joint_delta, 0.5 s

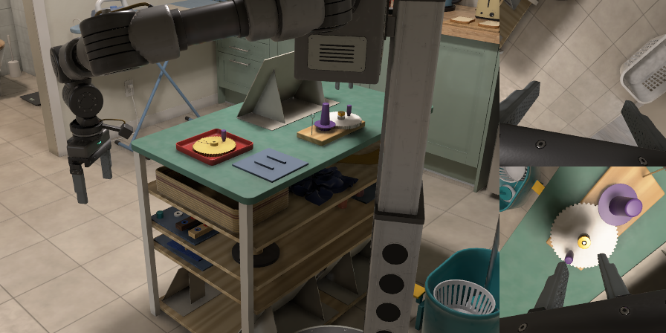R joints -6 99 -81 90 -3 9 157, 90 -719 171, 0 -1 -100, 91 41 0, 40. L joints 83 34 -105 82 -70 -3 138, 558 300 233, 0 0 -100, 0 100 0, 110. Torso joints 945. Base. Camera -56 1351 846, 21 -87 -44, -97 -23 -1

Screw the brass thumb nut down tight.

R488564390610621458491500 L500500500501500500501500 B500500500
